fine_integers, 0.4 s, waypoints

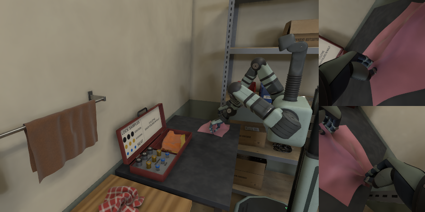R 456 -251 58, 1 1 -100, 100 10 1, 0, tips 13 28 104, 17 41 105, 4 40 105, -11 38 102. L 458 -74 12, 1 1 -100, -100 -9 -1, 0, tips 14 -41 100, 17 -53 104, 3 -51 104, -11 -51 102. Base. Camera 158 1208 616, 49 -82 -30, -86 -51 -2
45595,-25075,5805,21097,23272,185,0,1275,2837,10440,1726,4051,10494,364,4012,10516,-1090,3790,10169,45829,-7448,1173,-23136,21039,-38,0,1374,-4056,9966,1714,-5295,10417,334,-5095,10402,-1079,-5080,10249,0,0,0

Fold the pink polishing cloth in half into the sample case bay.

45626,-25079,5858,21071,23247,175,16,1517,5084,9547,1605,2718,9836,415,3360,10163,-1088,3868,10166,45777,-7393,1206,-23246,21120,21,55,1493,-5049,9613,1726,-4214,10080,332,-4468,10216,-1079,-4756,10249,0,22,2
